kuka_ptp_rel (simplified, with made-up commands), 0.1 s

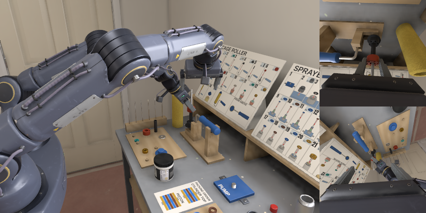R joints -4 58 29 46 -17 65 -50, 676 10 1127, 20 54 -82, -94 35 0, 110. L joints -25 73 -58 63 -113 -32 136, 746 199 952, 58 -4 -81, 7 100 0, 36. Torso joints 590. Base. Camera 245 -736 1424, 32 86 -40, 93 -36 -3

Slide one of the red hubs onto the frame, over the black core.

R: PTP_REL {A1 -0.01, A2 0.05, A3 0.00, A4 -0.08, A5 0.00, A6 0.04, A7 -0.01}
L: PTP_REL {A1 0.22, A2 0.25, A3 0.15, A4 -0.16, A5 0.19, A6 0.17, A7 -0.17}
L: GRIP(26.3)
